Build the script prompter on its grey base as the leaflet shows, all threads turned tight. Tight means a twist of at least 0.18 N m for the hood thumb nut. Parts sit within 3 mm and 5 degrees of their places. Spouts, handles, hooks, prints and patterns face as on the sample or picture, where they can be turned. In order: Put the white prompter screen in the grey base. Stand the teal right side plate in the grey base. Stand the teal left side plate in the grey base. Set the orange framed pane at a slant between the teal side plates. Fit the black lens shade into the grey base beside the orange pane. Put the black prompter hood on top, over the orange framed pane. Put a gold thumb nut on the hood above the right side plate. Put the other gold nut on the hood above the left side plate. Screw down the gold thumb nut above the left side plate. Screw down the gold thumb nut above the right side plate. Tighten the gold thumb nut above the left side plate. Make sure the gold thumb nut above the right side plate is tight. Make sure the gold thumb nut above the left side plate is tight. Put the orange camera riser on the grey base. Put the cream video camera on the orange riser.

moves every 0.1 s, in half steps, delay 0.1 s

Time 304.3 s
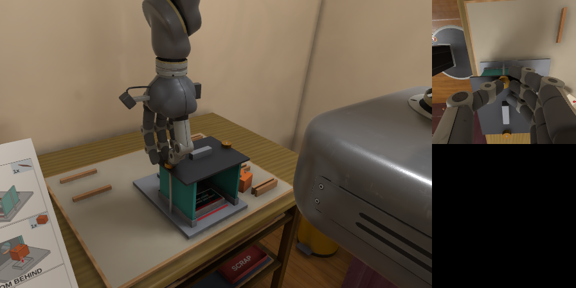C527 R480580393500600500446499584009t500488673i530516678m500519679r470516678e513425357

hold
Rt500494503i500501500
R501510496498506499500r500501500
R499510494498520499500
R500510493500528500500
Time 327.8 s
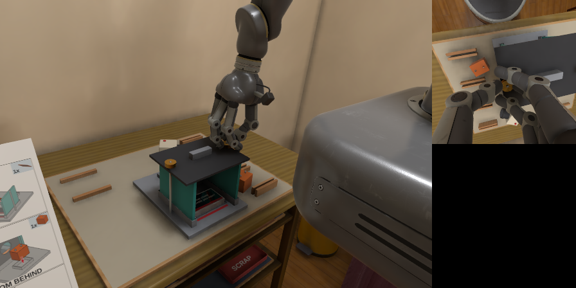C527 R514583420486599493412485456017t500486673i530491672m500526679r470494672e560432386

R498502499501506498500
Rt500518492m500472490
hold
R498502499500504500500
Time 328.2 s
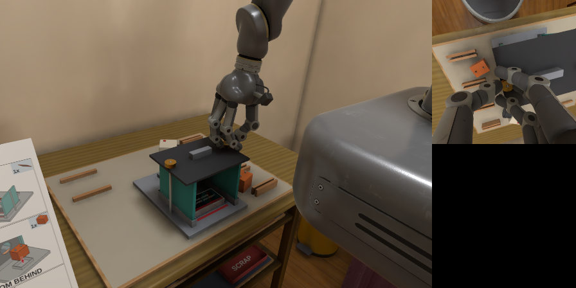C527 R514583420486599493411485457017t500486673i530491672m500526679r470494672e560431386

R498502499500510500500
R498502499501516498500
R500502497501524498500
R500502497500528500500
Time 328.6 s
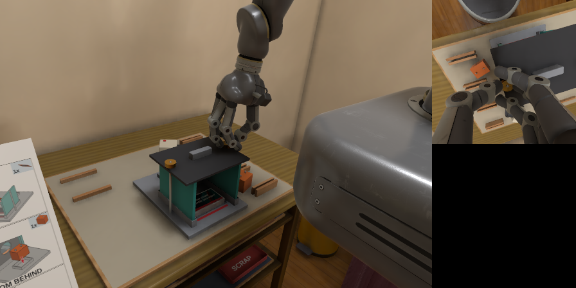C527 R514583420486599495407485466017t500486673i530491672m500526679r470494672e559430385

R500502497500530500500
R500502497498532499500
R500502497500528497500t500518492m500471489
R500502497501522498500
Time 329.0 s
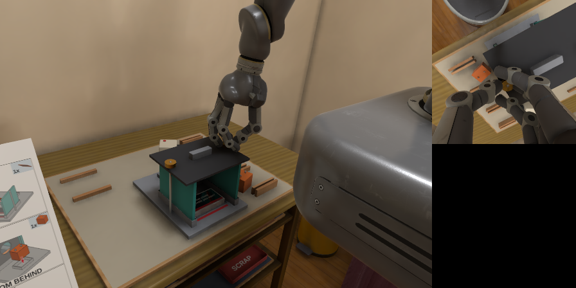C527 R514583420485599498402485485018t500485674i530491672m500527679r470494672e556429384

R500502497500516500500
hold
hold
R498502499t500509496m500484495
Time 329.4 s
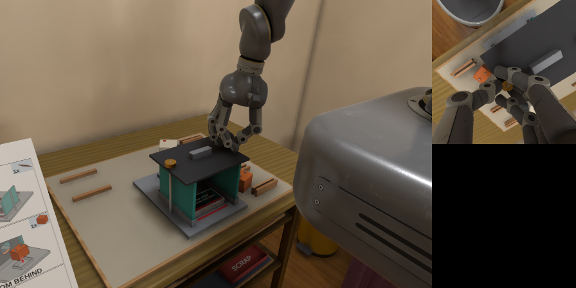C527 R514583420485599498402485491018t500485674i530491672m500527679r470494672e556429383

Rt500499500m500499500
Rt500498500i500502500m500501500r500502500
Rt500497500i500503500m500502500r500503500
Rt500497500i500505501m500503500r500505501
Rt500492501i500515503m500507500r500515503
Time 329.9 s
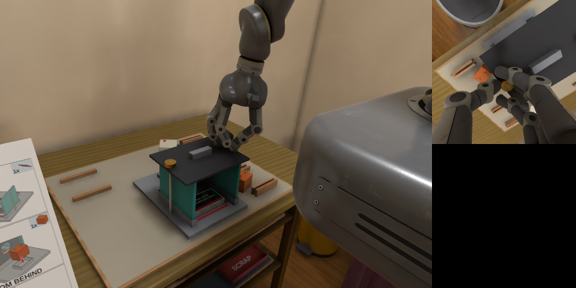C527 R514583420485599499401485492024t500482674i530494672m500529679r470497672e555429383

Rt500487501i500523504m500508499r500520504
Rt500491501i500525504m500507498r500522504
Rt500497501i500518504m500501499r500516503
Rm500496500r500510502
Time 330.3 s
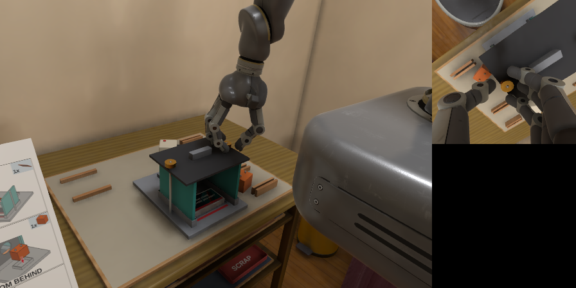C527 R514583420485599499401485492041t500472675i530517676m500536678r470518676e555429383

Ri500505501m500493500
Rm500492500
Rm500493500
Rm500495500
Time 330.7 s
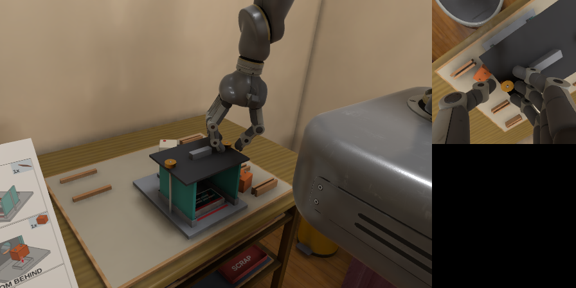C527 R514583420485599499401485492032t500473676i530525678m500528678r470524678e555429383

hold
R498500499m500496499
R496498499
R493494500m500496499
R494486501
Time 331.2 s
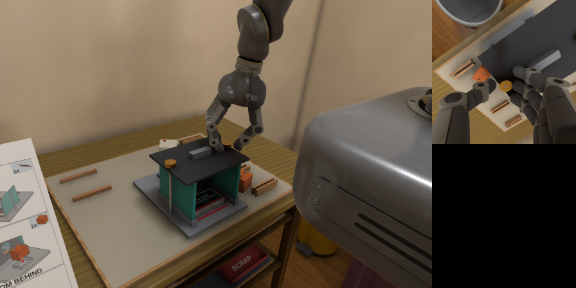C527 R513582419485599499401485492029t500473676i530525678m500525678r470524678e555428383

R497474500500510500500m500499500
R498458499501530498500m500501500
R495458494500550497500
R485472486500564497500
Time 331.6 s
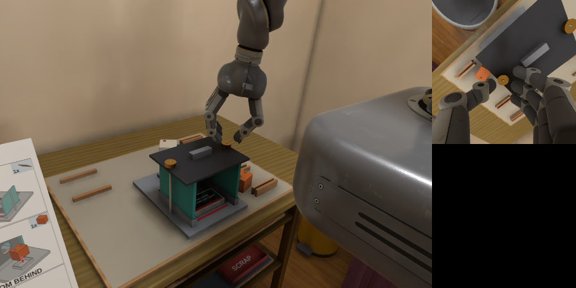C527 R512575419486599502402486514028t500473676i530525678m500524678r470524678e552422376

R474488478500568497500
R461496468500566497500
R451498458500560497500
R445498453498556499500
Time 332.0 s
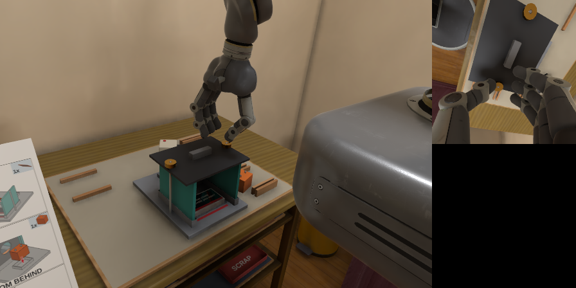C527 R504573412490599507421488560029t500473676i530525678m500525678r470524678e537419366

R443500452498554499500e435496453
R443502452498554499500e439500454
R443500452498554499500e437502450
R443500449498554499500e437504444
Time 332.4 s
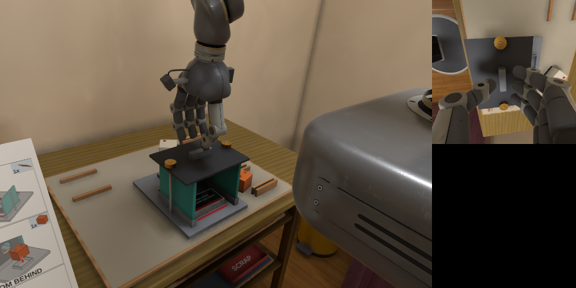C527 R492573402494599509452489587029t500473676i530525678m500525678r470524678e523418356

R443500452498558499500e436506442
R450500457498566499500e438510440
R463504469498566499500e447514450
R479512484498558499500
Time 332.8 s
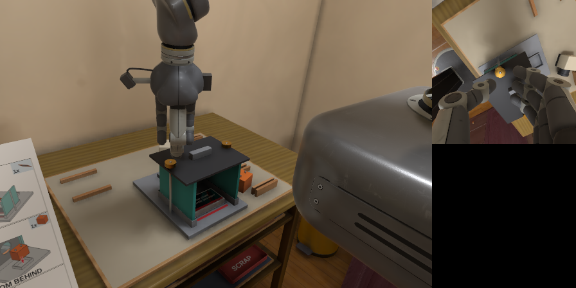C527 R481573393500600509498491600029t500473676i530525678m500525678r470524678e510420343

R494520495498542499500
R499524502500524500500
R500530500499510502500
R501534498
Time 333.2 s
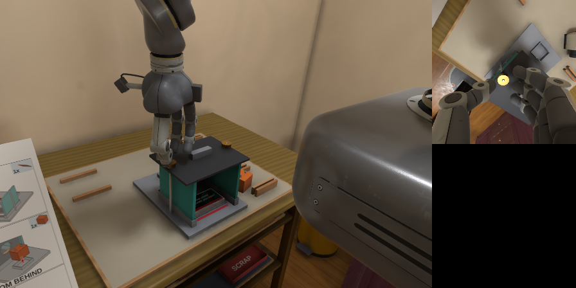C527 R480578392502600508519491598029t500473676i530525678m500525678r470524678e505424342

R500526500502500501500
R500512500
R501502498500500500500
hold
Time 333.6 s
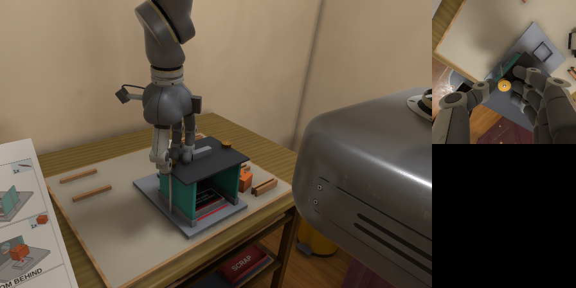C527 R480583392502600509520491598029t500473676i530525678m500525678r470524678e503427345

hold
hold
Rt500504500i500497500m500497500r500497500
Ri500496500m500496500r500496500
R500498500500504500500t500505500r500496500
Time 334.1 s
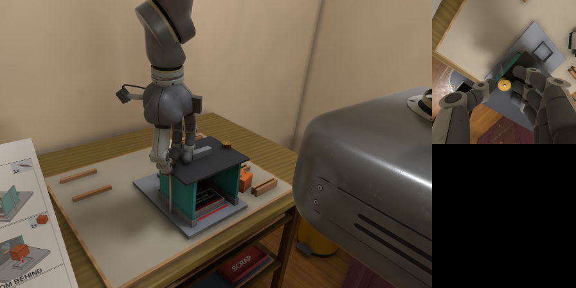C527 R480582392502600508520491598027t500474676i530524678m500524678r470524678e503427345

R500498500500506500500t500504500i500496500m500501500r500496500
R500500500500506500500t500499500i500496500r500496500
R500500500500508500500t500499500i500496500r500496500
R499500502500510500500i500496500r500496500
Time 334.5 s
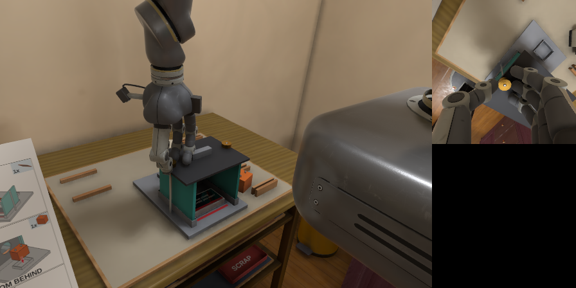C527 R480582392502600508524492597025t500477676i530519678m500524678r470518678e502427344

R499500502500510500500i500496500r500496500
R500500500503510500500i500496500r500496500
R500500497503510500500i500496500r500496500
R498502496503510500500i500496500r500496500
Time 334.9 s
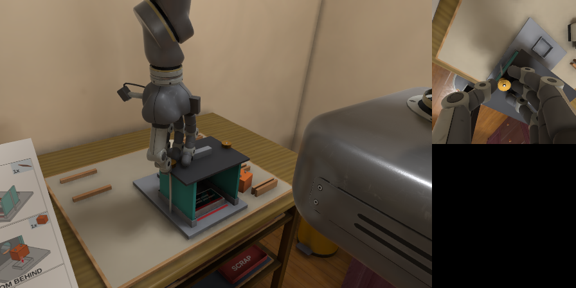C527 R480582392503600509531491595025t500476676i530515678m500524678r470514678e501428343

R500502497503510500500i500496500r500496500
R500502497504510498500i500496500r500496500
R500502497504510498500i500496500r500496500
R496504495503508500500t500506498i500498499m500497499r500498499
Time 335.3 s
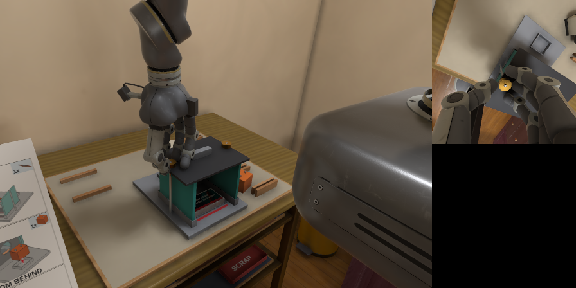C527 R480582392505599511539488591026t500476676i530509678m500525678r470509678e498429338

R498504496503510500500t500517494i500494497m500491498r500493497
R498504496501510498500t500526488i500489494m500485495r500489494
R496504495501510498500t500524488i500489495m500484495r500489495
R498502499503508500500t500521490i500492497m500480494r500492497
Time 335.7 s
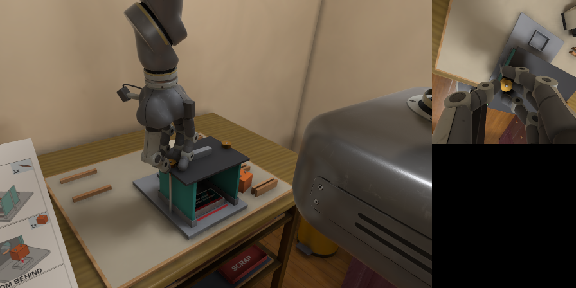C527 R479583391507599512545486588018t500485673i530501674m500526678r470501674e496430335

R502500501500506500500m500478493
R502500501m500477493
Ri500499500m500476493r500498500
R502500501500500500500i500499500
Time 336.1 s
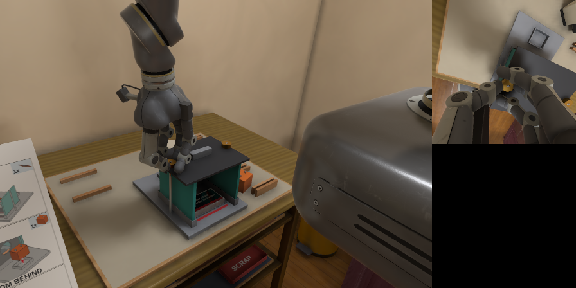C527 R479583390507599513548485586017t500487673i530495672m500527678r470495672e495430334

hold
hold
R502500501500506500500
R500500503500512500500i500499500m500475492
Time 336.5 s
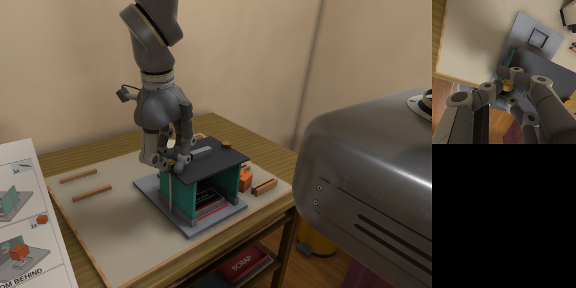C527 R479583390508599513548485586017t500487673i530495672m500527678r470494672e495430334

R500500503499518502500
R500500503499522502500
R500500503500522500500
R500500503500522500500
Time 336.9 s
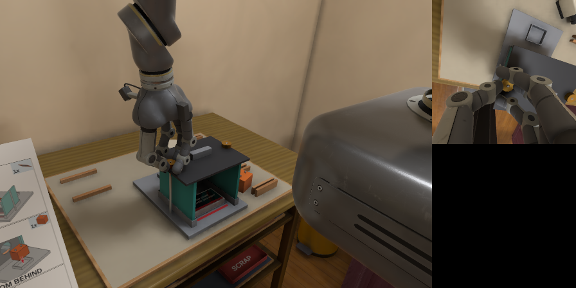C527 R479583391509599512558485580017t500487673i530494672m500527678r470494672e494431333

R500500503499524502500
R500500503499522502500
R500500503500516500500
R500500500500496500500
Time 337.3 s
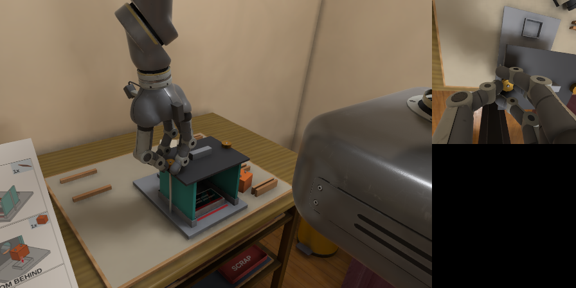C527 R479583391511599511571485569017t500487673i530494672m500527679r470494672e491433331

hold
R502500501t500518493m500473491
hold
hold
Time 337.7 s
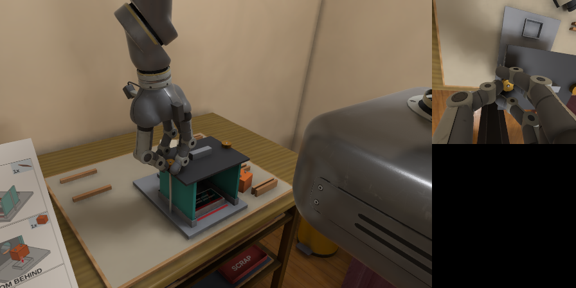C527 R478583391510599511568485572017t500487673i530494672m500528679r470494672e492433331

R502502504499508502500t500518491i500499499m500472490r500498499
R504502505499514502500
R502502507500520500500
R501502506500524500500
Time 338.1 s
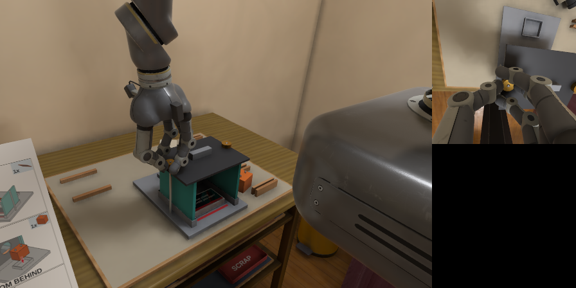C527 R478583391510599510572486568018t500487674i530493671m500528679r470492671e491434331

R501502506500524500500
R502502507500524500500
R501502506500518500500
R500502507500512500500
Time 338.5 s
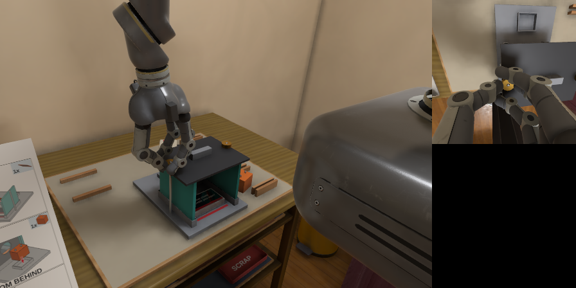C527 R479583390512599508582485556018t500487674i530493671m500528679r470492671e490435330

R501502508500508500500
R500502510500508500500
hold
R500502510502506501500
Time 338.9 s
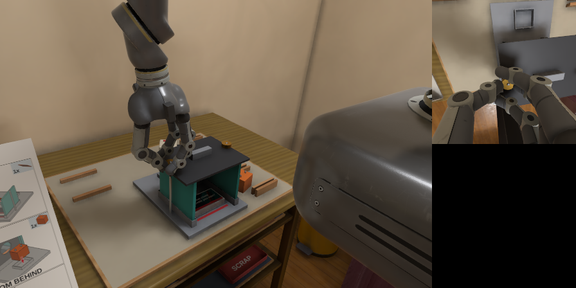C527 R478583390513599507584485551017t500487674i530493671m500527679r470492671e489436329

hold
hold
R500500503500500500500
Rm500471489
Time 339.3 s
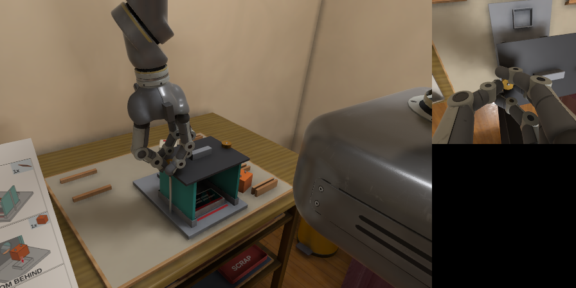C527 R479583390513599507585485550017t500487674i530493671m500527679r470492671e489436329

hold
hold
R500500500500500500500
hold
Rt500517492
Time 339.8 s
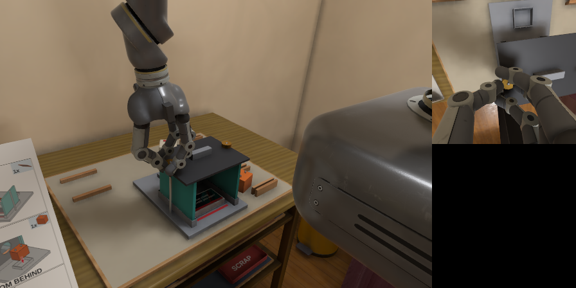C527 R479583390513599507585485551016t500488673i530493671m500527679r470492671e489436329

hold
Rt500516493m500477492
R501500506500502500500t500508497m500486496
R500502510499506502500t500499500m500499500
R502502511500508503500t500499500i500502500m500501500r500502500
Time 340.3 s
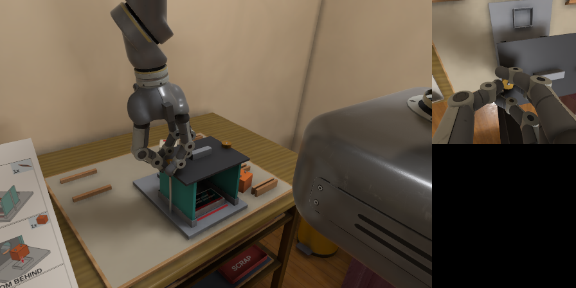C527 R478583390513599507586485550018t500486674i530493671m500528679r470492671e489436329

R502502511500506503500t500498499i500503500m500503499r500503500
R503500510498504503500t500498500i500505501m500504500r500505501
Rt500491500i500518503m500508499r500518503
R504500505499504502500t500486501i500520505m500506500r500520504
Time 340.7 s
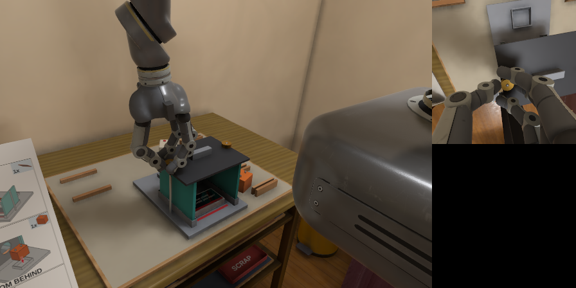C527 R479583391511599506587487547026t500482674i530497671m500531679r470496672e490435331

R505498504499504504500t500485501i500522505m500501500r500522505
R504498501499504504500t500493501i500516504m500496500r500517504
Rt500500501i500511503m500494500r500512503
R502498501499502502500i500506501m500493499
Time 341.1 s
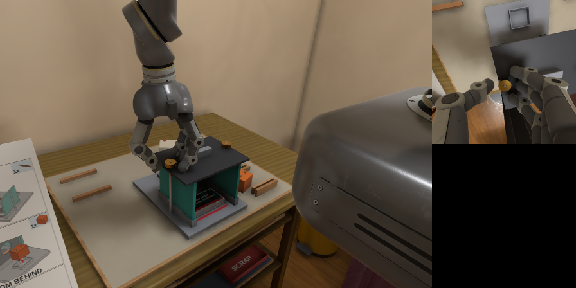C527 R480583392509599505589490544040t500469675i530522677m500533679r470521677e491434333

R502498501498504503500
R504500501498504503500r500502500
R502500501499504502500
Rm500499500
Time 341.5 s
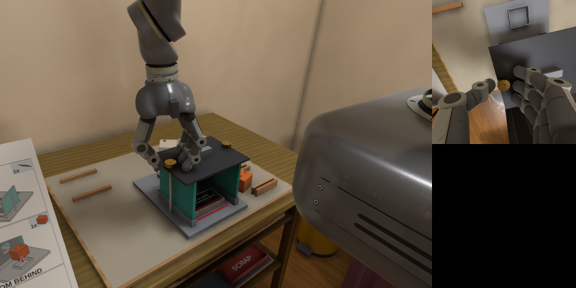C527 R480582392508600503590492542032t500472676i530526678m500527678r470526678e492434334

R498500499500502500500
R500496500500502500500
R502488501
R500480500
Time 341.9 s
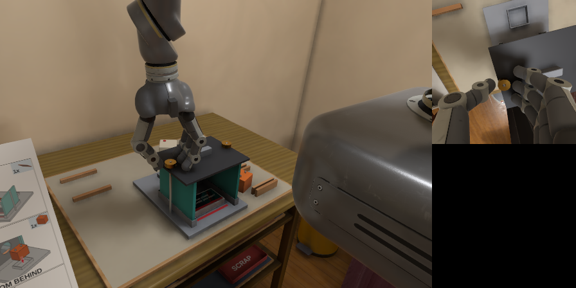C527 R480581392508600503591492541031t500472676i530526678m500526678r470526678e493433334

R501476498
R501476498
R502478501
R500486500
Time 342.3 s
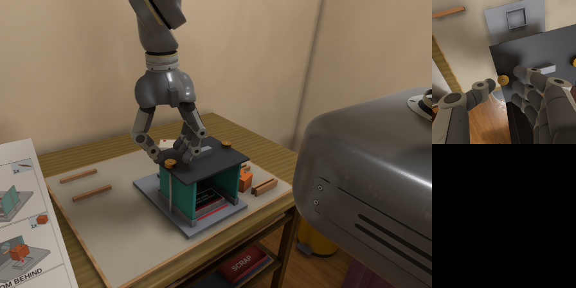C527 R480576392507600503591492541031t500472676i530526678m500526678r470526678e495430332

hold
hold
R502500501
B505500500
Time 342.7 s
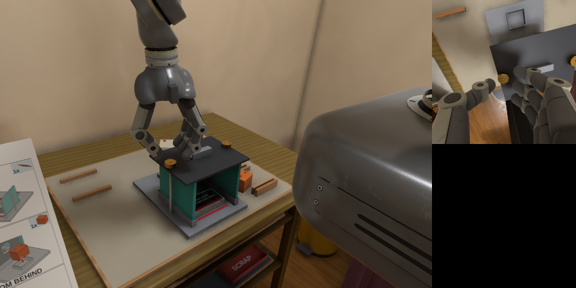C527 R480575392508600503591492541031t500472676i530526678m500526678r470526678e495430331

B516500500
B525500500
B524500500
B512500500
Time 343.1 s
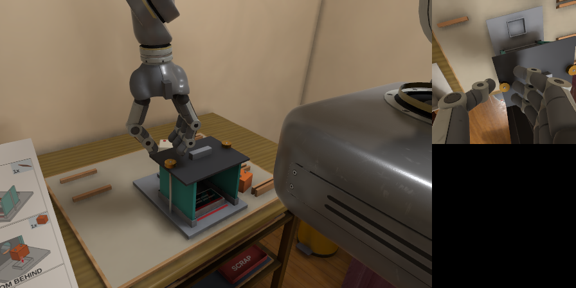C527 R474576400508600503591492541031t500472676i530526678m500526678r470526678e490430338

hold
hold
Rt500497501i500506502m500503501r500505502 B501500500
Rt500481506i500525505m500518505r500523504
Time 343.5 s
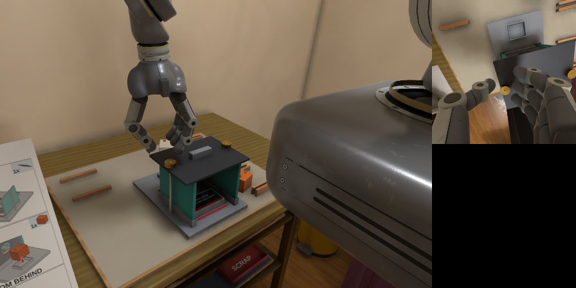C527 R475575399507600503591492541032t500471676i530527678m500527678r470527678e489430339

Rt500458506i500555502m500541505r500555502
Rt500445500i500580484m500552500r500581484
Rt500453494i500563481m500545495r500564481
Rt500470493i500535483
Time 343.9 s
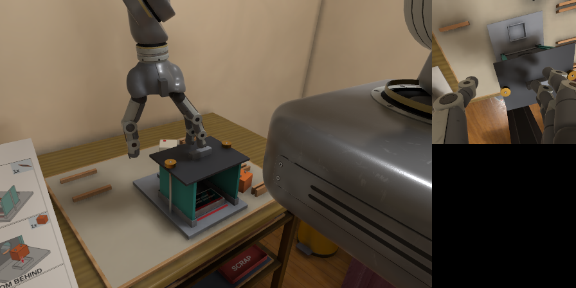C527 R474575400508600503591492541136t500421681i530604671m500580681r470605671e489430339

Rt500486495i500516489r500516489
Ri500512490r500512491
Rt500498499i500509493
R510496503502498501500t500507500m500492500
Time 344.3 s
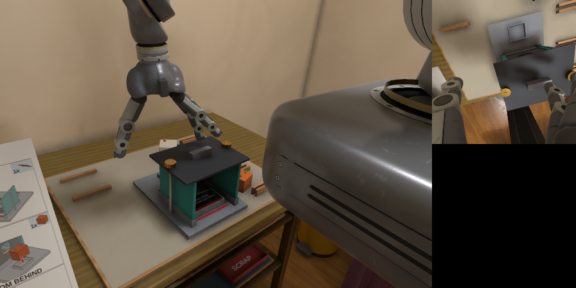C527 R474575400508600503591492541152t500408676i530623658m500590678r470623659e489430339

R530490507505496504500t500511500m500488500
R548488513508492506500t500511499m500489499
R560490523512490507500t500509499m500490499
R567494528514488508500t500507499m500489499
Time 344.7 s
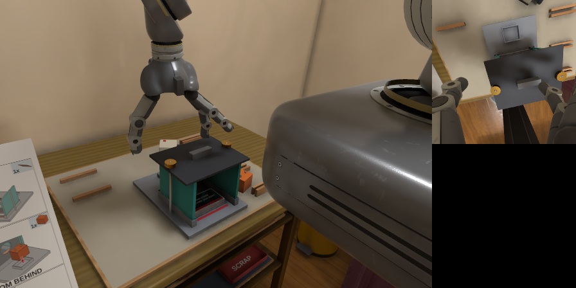C527 R484573403503599510589493545132t500421676i530625657m500576678r470624657e496424342

R567496528514486511500t500507500m500488500
R559498525513486510500t500507500m500487500
R544498518510490507500t500507500m500487501
R530500513508492506500t500508499m500487500
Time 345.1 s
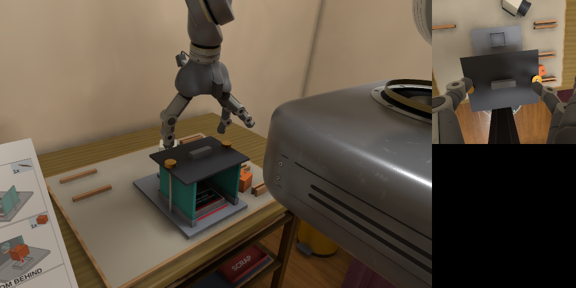C527 R496573409495598519584494553108t500429676i530625657m500560678r470624657e511417352

R526500512506494505500t500508500m500488500
R529500512506494505500t500509500m500488500
R527500511506494505500t500509500m500488500
R526500509506494505500t500510500m500495500
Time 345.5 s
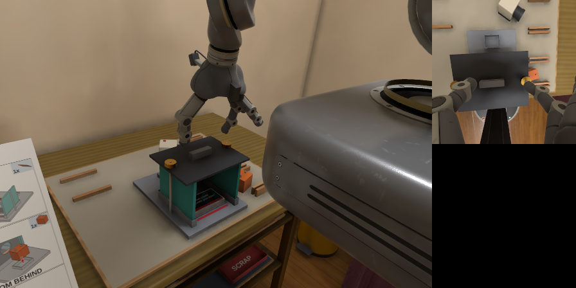C527 R502573411490597523582494557084t500438676i530625657m500545678r470624657e523414361

R521500509506494505500t500510500m500495500
R523500510505494506500t500510500
R523500510504494505500t500511500
R523500510504494505500t500511500
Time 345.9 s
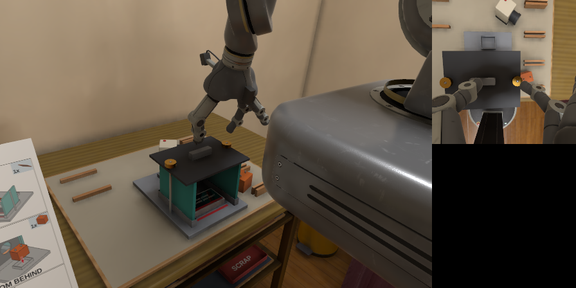C527 R507573414486595527579494561068t500450676i530625657m500541678r470624657e536414369

R523500510505494506500t500507499i500497502m500486497r500498502
R528500513507492508500t500504500i500501500m500499500r500501500e570506530
R532502514507492508500t500503500i500501499e572508527
R534502515507492508500t500502500e572510524
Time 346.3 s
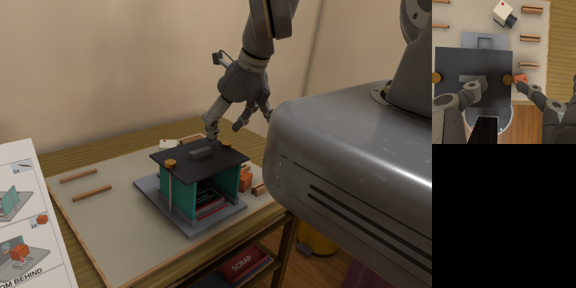C527 R513573416480593531576495565057t500457676i530624657m500537678r470625657e551415375

R535502514507490510500m500503500e574512521
R541504516509488512500e586518522
R545506519509488512500e594524521
R550508523510488513500e599528518
